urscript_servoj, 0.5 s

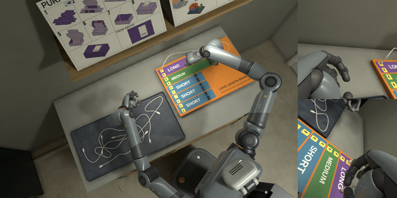R joints 93 98 -103 89 136 -48 -63, 579 -472 130, 14 -10 -98, 63 78 1, 0, tips 17 36 108, 24 53 109, 6 45 64, -13 42 57. L joints 63 15 -31 58 77 -65 30, 693 -88 117, -40 -65 -65, -90 39 17, 9, tips 17 -29 108, 26 -65 109, 6 -44 75, -13 -40 67. Torso joints 586. Base. Camera 325 154 1508, 22 -19 -96, -78 -62 -5
servoj([1.6231, 1.7170, -1.7931, 1.5537, 2.3666, -0.8422, -1.0988]) # right
rq_move(255) # right
set_thumb([0.017, 0.036, 0.108]) # right
set_index([0.024, 0.053, 0.109]) # right
set_middle([0.006, 0.045, 0.064]) # right
set_ring([-0.013, 0.042, 0.057]) # right
servoj([1.0970, 0.2649, -0.5325, 1.0188, 1.3441, -1.1312, 0.5220]) # left
rq_move(231) # left
set_thumb([0.017, -0.029, 0.108]) # left
set_index([0.026, -0.065, 0.109]) # left
set_middle([0.006, -0.044, 0.075]) # left
set_ring([-0.013, -0.040, 0.067]) # left
set_torso([0.586])
set_base([0.000, 0.000, 0.0000])

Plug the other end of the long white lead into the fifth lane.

servoj([1.6629, 1.3684, -1.8385, 1.3404, 2.4248, -0.8210, -0.8683]) # right
set_thumb([0.021, 0.054, 0.098]) # right
set_index([0.023, 0.039, 0.099]) # right
servoj([1.0992, 0.2652, -0.5317, 1.0177, 1.3453, -1.1330, 0.5224]) # left
rq_move(230) # left
set_index([0.026, -0.066, 0.109]) # left
set_ring([-0.013, -0.040, 0.066]) # left
set_torso([0.585])
set_base([0.000, 0.000, -0.0003])
